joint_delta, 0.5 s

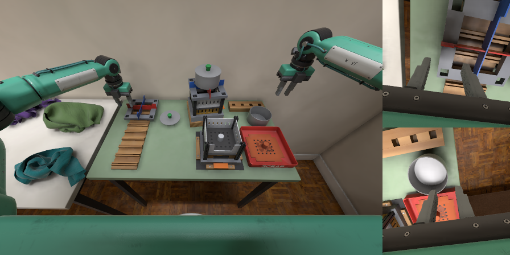R joints 98 55 -95 83 -86 92 -152, 657 -414 185, 1 0 -100, -1 -100 0, 30. L joints 90 45 -98 76 92 -82 30, 698 346 79, 0 0 -100, -2 -100 0, 52. Torso joints 564. Base. Head 0 50. Camera 133 -1 570, 64 0 -77, 0 -100 0

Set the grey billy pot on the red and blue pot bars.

R501500500500500501500500 L469491481489490545500500 T499 B500500500
